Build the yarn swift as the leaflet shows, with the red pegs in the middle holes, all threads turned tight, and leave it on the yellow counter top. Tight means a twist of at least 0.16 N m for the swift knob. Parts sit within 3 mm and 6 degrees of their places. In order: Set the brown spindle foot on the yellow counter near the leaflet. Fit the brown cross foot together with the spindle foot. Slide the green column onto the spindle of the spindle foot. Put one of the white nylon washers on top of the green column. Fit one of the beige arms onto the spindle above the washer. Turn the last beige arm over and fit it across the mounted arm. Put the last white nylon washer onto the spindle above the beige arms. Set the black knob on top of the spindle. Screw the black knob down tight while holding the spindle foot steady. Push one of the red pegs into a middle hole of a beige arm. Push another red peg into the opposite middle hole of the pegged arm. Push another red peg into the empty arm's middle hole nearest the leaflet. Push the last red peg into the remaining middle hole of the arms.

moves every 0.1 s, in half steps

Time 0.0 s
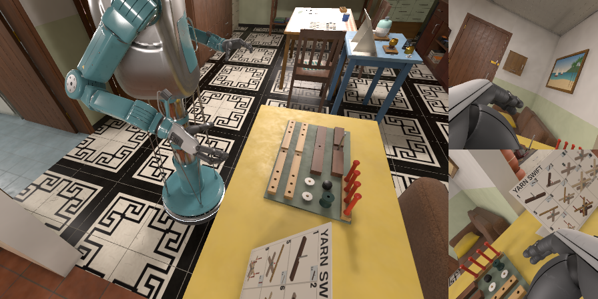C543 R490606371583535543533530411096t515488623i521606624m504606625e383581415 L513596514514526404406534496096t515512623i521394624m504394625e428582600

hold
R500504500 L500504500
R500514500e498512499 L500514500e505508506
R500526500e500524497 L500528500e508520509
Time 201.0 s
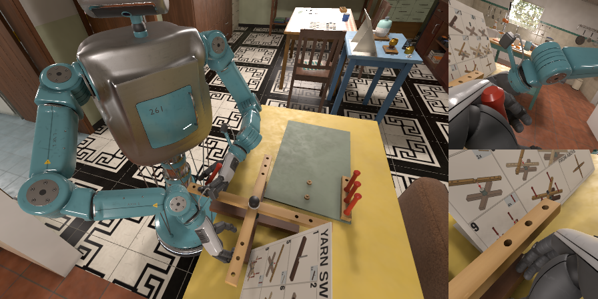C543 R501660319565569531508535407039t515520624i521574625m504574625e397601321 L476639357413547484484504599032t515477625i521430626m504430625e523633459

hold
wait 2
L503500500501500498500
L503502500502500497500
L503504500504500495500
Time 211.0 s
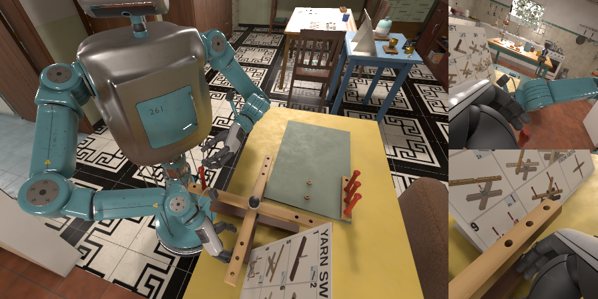C543 R501660319565569531508535407039t515520624i521574625m504574625e397601321 L480615364412545486484500599039t515481625i521426626m504426625e531628459

L476504495
L492504497500500503500
L498502499
hold
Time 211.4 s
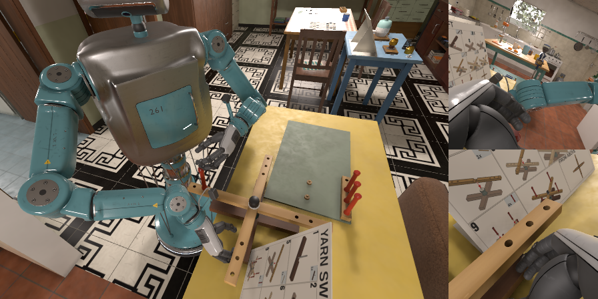C543 R501660319565569531508535407039t515520624i521574625m504574625e397601321 L477615364410541485484500599039t515481625i521426626m504426625e529630459

Ri499509501
L500506500
L496514502
L492520504
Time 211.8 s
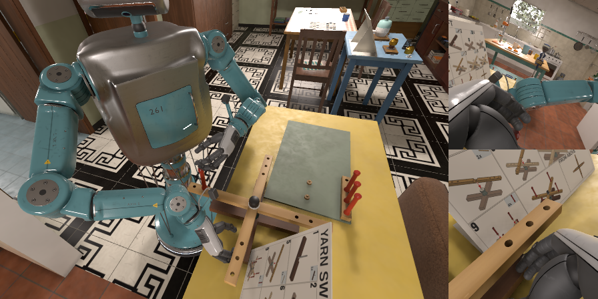C543 R501660319565569531508535407039t515520624i521574625m504574625e397601321 L476617364410541485484500599039t515481625i521426626m504426625e528630459

L489522504
L489522504
L494516501
L500512500
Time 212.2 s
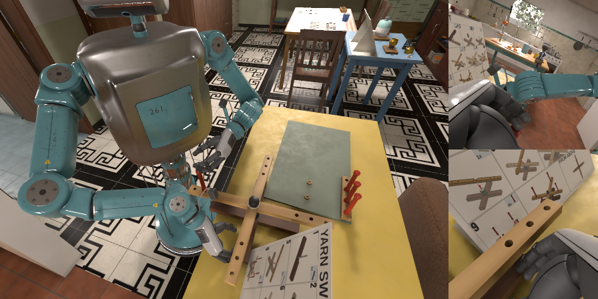C543 R501660319565569531508535407039t515520624i521574626m504574625e397601321 L474620365410541485484500599039t515481625i521426626m505427625e526632462

L503514500
L504518498
L504522498m498499501
L504522498m498498501
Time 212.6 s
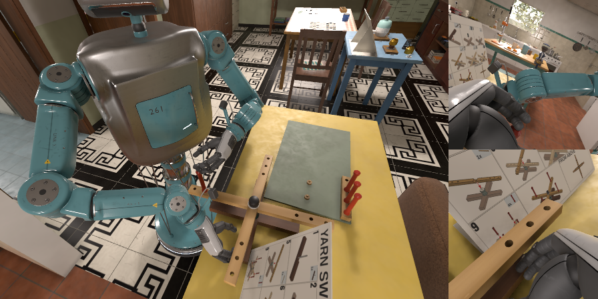C543 R501660319565569531508535407039t515520624i521574626m504574625e397601321 L474622365410540485484501599039t515481625i521426626m505427625e526632463

Ri499508500 L504522498503500500500
L504520498m498498501
Lm497498501
L503512500
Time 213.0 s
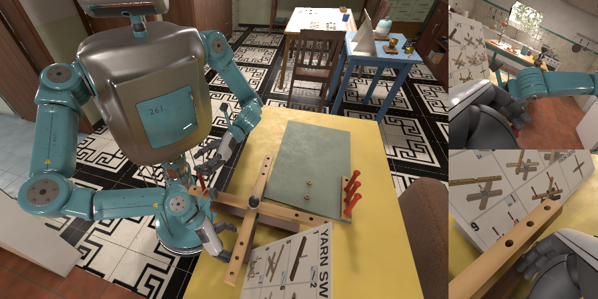C543 R501660320565569531508535407039t515520624i521574625m504574625e397601321 L474623365409539485484502599039t515481625i521426626m506427625e525632463

L502502501m497497501
Ri498507501 L504492498m496497501
L508486496
L512480494
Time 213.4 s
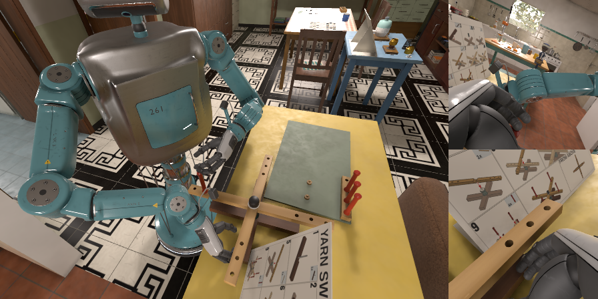C543 R501660319565569531508535407039t515520624i521574625m504574625e397601321 L475621365410540485484501599040t515481625i521426626m502425626e526631462

L512476494
L508480496m501501500
Ri499508501 L504490498m502502500
L501498498
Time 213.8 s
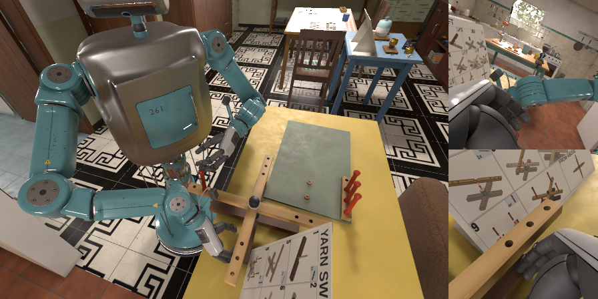C543 R501660319565569531508535407039t515520624i521574625m504574625e397601321 L477617365410541485484500599040t515481625i521426626m503425626e528630460

hold
hold
Ri500507501
hold
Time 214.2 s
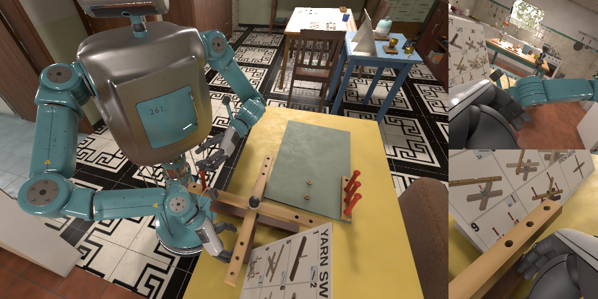C543 R501660319565569531508535407039t515520624i521574625m504574625e397601321 L477617365410541485484500599039t515481625i521426626m504426626e528630460

hold
R497508500 L510484500500498500500
R497504500 L524472501500494500500
R497502500 L555478506500482500500
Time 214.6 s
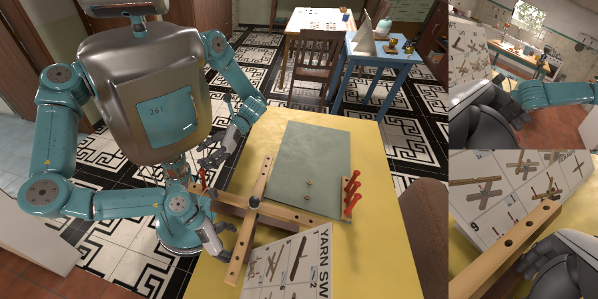C543 R501660320565569532508535407039t515520624i521575626m504574625e397601321 L479614365410541484482500598039t515481625i521426626m504426626e530629460

R493500500 L586492509500472500500
R479494502 L603500512500468500500
R464486501 L608500513500466500500
R451474496497500498500i500499499 L608500513500464500500
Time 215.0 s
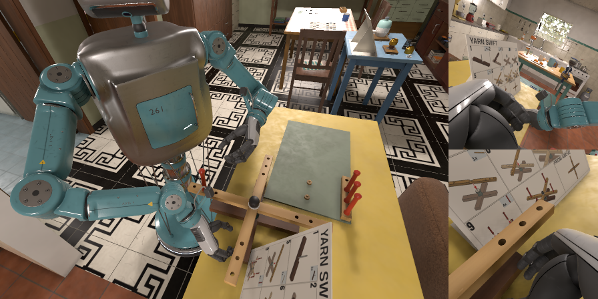C543 R496658320565569532507536407042t515520624i521580626m504574625e393600320 L499613366416541464461500592039t515481625i521426626m504426626e533625472

R439464484491500496500i500495499e436478489 L605500514500464500500e498486549
R431456468483502492500i500494499e423472492 L606502512500466500500e494490541
R430450453478502489500e415472496 L606502512500466500500
R430450447474502488500e412474504 L606502512500464500500
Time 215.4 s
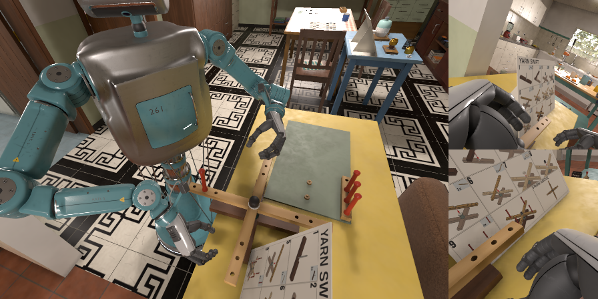C543 R483649313569569523508524403039t515520624i521575625m504574625e377595318 L523613368428540444439500579039t515481625i521426626m504426626e533622481

R428448446474502488500e413472510 L606500512500464500500
R431448448477500488500e419470514 L606500512500464500500
R437454450478500489500 L606502512501464498500
R453466462482502491500 L604502511501464498500
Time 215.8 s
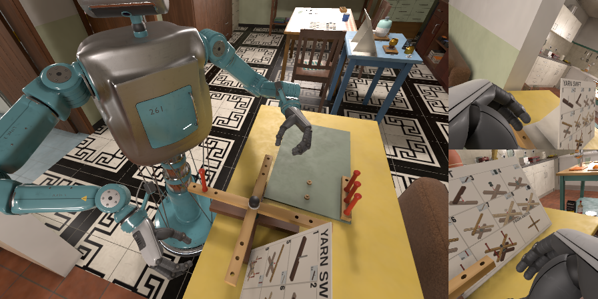C543 R468638302575566510508506401039t515520624i521574625m504574625e360589321 L546613370445541427420500560039t515481625i521426626m504426626e533621485

R469478474488502493500 L604502511500466500500
R485488486 L606500509500466500500
L606502509500464500500
R500500500 L603508510500464500500
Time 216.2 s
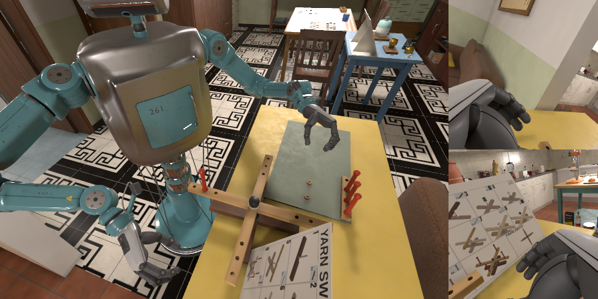C543 R464635298577564506508500400039t515520624i521574625m504574625e355587323 L569613371465540416408500538039t515481625i521426626m504426626e533622482

L600520510500466500500
L594540508501468498500
L582560507501470498500
L566580505500476500500
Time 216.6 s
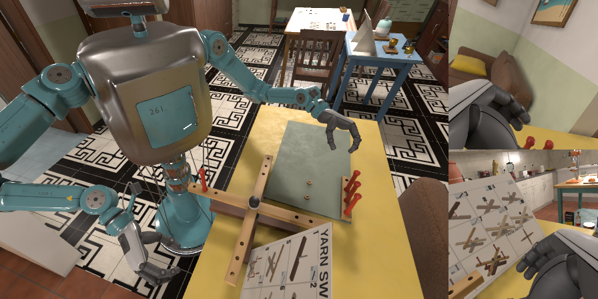C543 R464635298577564506508500400039t515520624i521574625m504574625e355587323 L590621373485541410401500516039t515481625i521426626m504426626e531626476

L552592504500482500500
L542598504500484500500
L536596502501486498500
L527576500501490498500
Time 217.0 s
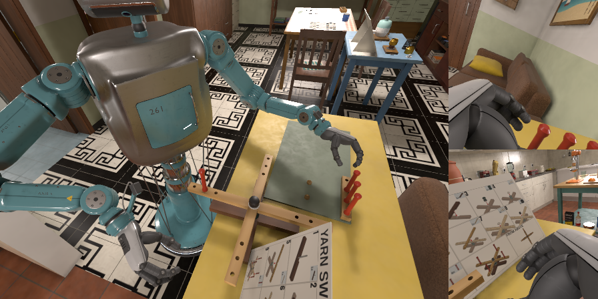C543 R464635298577564506508500400039t515520624i521574625m504574625e355587323 L600641374496541409400500505039t515481625i521426626m504426626e527630471

L519550502500494500500
L509524502500496500500
hold
L500500500
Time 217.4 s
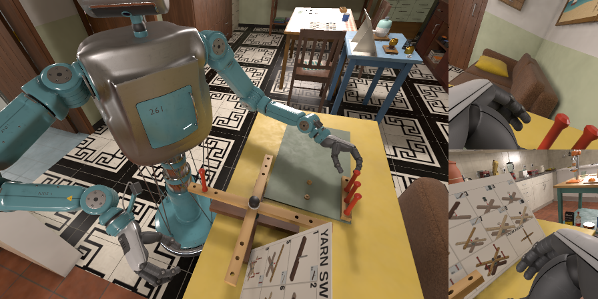C543 R464635298577564506508500400039t515520624i521574625m504574625e355587323 L603648374499541409400500502039t515481625i521426626m504426626e527630469

hold
hold
L500506490t500494500i500506500m501506500
L500512477
